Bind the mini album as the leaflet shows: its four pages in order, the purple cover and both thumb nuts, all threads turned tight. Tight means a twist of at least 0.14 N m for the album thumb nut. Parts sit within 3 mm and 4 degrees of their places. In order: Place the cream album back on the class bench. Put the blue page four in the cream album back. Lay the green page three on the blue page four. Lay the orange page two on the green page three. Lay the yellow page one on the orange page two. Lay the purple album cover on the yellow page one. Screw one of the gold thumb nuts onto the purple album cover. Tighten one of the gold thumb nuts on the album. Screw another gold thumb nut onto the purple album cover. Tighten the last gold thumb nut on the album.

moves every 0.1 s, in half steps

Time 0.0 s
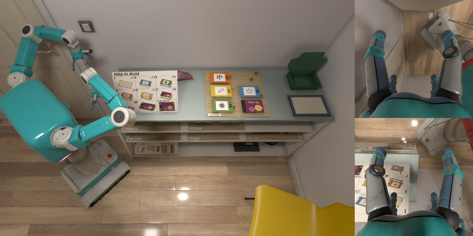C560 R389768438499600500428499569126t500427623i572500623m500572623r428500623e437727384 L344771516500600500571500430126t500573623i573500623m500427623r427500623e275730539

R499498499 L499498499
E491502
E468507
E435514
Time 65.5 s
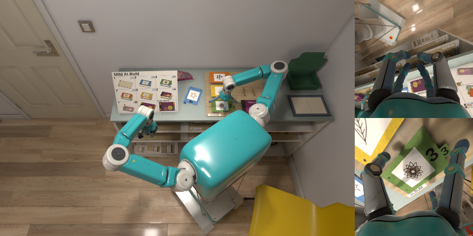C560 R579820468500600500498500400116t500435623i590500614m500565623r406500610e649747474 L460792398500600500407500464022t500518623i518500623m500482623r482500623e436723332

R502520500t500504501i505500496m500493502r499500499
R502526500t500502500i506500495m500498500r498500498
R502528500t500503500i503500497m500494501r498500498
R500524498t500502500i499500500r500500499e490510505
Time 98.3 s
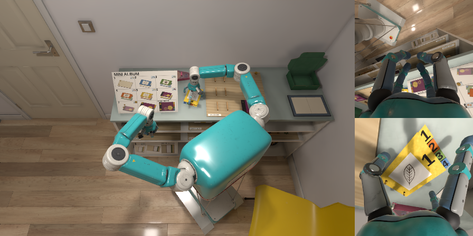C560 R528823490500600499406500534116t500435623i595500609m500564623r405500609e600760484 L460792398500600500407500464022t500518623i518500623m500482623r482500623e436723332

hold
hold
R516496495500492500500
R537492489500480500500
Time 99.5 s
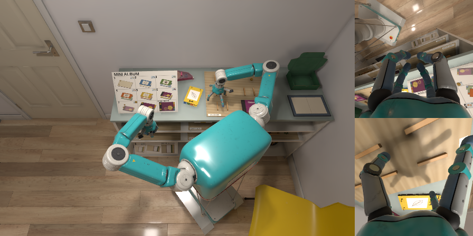C560 R571819480500600501410500456116t500435623i595500609m500565623r404500608e643750478 L460792398501600500407500464022t500518623i518500623m500482623r482500623e436723332

R616498473498442500500
R614496474498442498500
R614496472498440498500
R612498472498442498500
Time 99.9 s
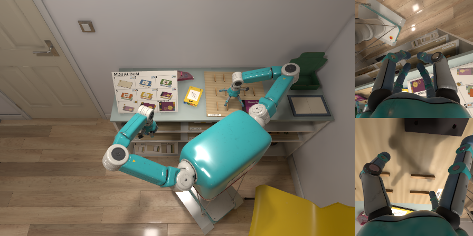C560 R597819475500600500437500422116t500435623i595500609m500565623r404500608e664741462 L460792398501600500407500464022t500518623i518500623m500482623r482500623e436723332

R612498472500442500500
R612496472500440500500
R608496474498442500500
R601496477498446498500
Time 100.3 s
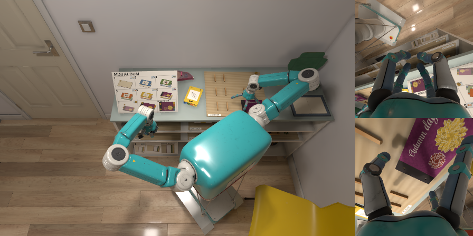C560 R621819469499600500476500403116t500435623i595500609m500565623r404500608e676728440 L460792398501600500407500464022t500518623i518500623m500482623r482500623e436723332

R577496482500460498500
R549496486500474500500
R526498494500486500500
hold
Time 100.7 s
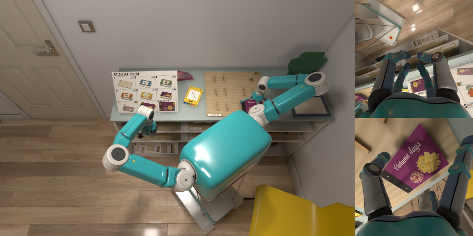C560 R633819466500600500498500400116t500435623i595500609m500565623r404500608e677722429 L460792398500600500407500464022t500518623i518500623m500482623r482500623e436723332

hold
hold
R498504502
R496510504t500502500m500499500
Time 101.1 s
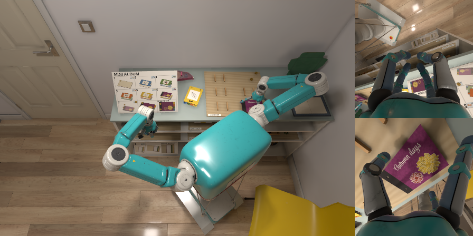C560 R633820467500600500498500400116t500435623i595500609m500565623r404500608e677722430 L460792398500600500407500464022t500518623i518500623m500482623r482500623e436723332

R496520504t500506501i499500500m500493501r501500501
R496526506t500501500i501500499m500499500r499500500
R498528504t500504501i499500500m500494501r501500501
R500526502t500498500i502500498m500502500r499500500
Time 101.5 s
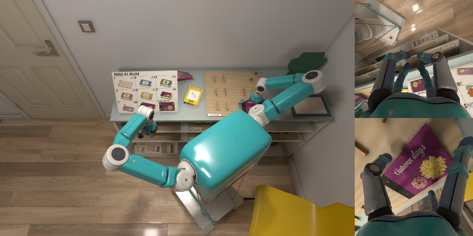C560 R632825468500600500498500400109t500438623i594500611m500561624r404500608e677725435 L460792398500600500407500464022t500518623i518500623m500482623r482500623e436723332

R502518500i503500497
R500510498i502500498
R500504498
hold
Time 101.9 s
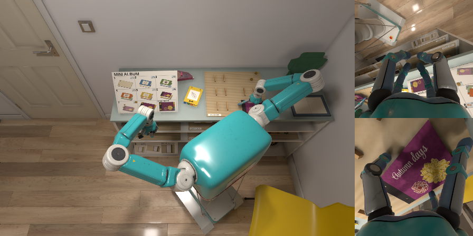C560 R632829468500600500498500400112t500437624i592500612m500563624r403500608e676726437 L460792398500600500407500464022t500518623i518500623m500482623r482500623e436723332

Ri504500496
Rt500505500m500497500
hold
Rm500496500
Rt500501500m500499500
Rt500501500i503500497m500495500r502500502
Rt500502500i501500499r504500504
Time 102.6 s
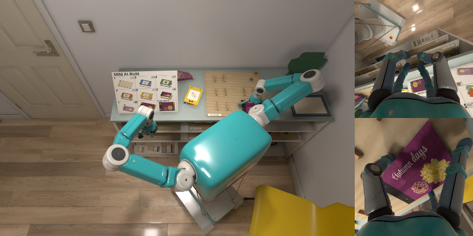C560 R632829468500600500498500400104t500442624i592500612m500559624r403500608e676726437 L460792398500600500407500464022t500518623i518500623m500482623r482500623e436723332

Rm500495500r505500504
Rt500504500i499500500m500495500
R500496500r503500502
R500492500t500505500r504500503
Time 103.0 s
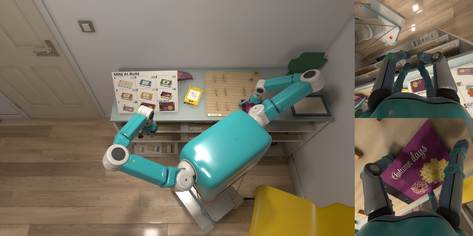C560 R632828468500600500498500400102t500442623i589500615m500557623r409500613e676726437 L460792398500600500407500464022t500518623i518500623m500482623r482500623e436723332

R500486500m500495501r505500503
R500472498m500494501e507496481
R500462498
R502464498
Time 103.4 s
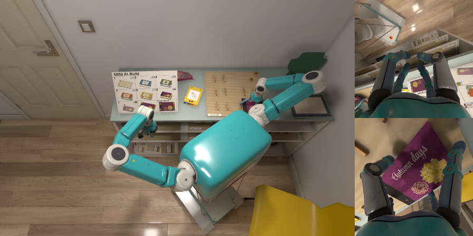C560 R632823468500600500498500400101t500443623i587500616m500558623r414500616e677724433 L460792398500600500407500464022t500518623i518500623m500482623r482500623e436722332

R502472498
R500484500
hold
R500498500
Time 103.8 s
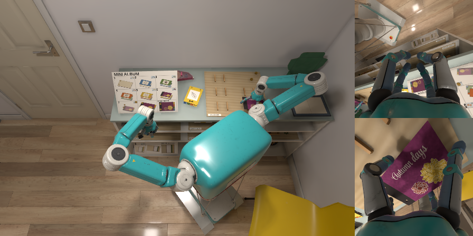C560 R632820468500600500498500400101t500443623i587500616m500558623r414500616e678723431 L460792398500600500407500464022t500518623i518500623m500482623r482500623e436722332

hold
R498496500
R486496503500508500500
R468498506500516500500
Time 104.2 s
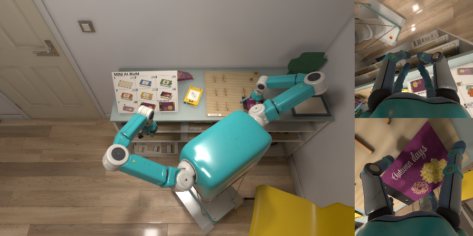C560 R631820468500600500495500400101t500443623i587500616m500558623r414500616e678724432 L461792398500600500407500464022t500518623i518500623m500482623r482500623e436722332

R443498514500530500500
R421496520500542500500
R408496525500548500500
R402496525502552500500
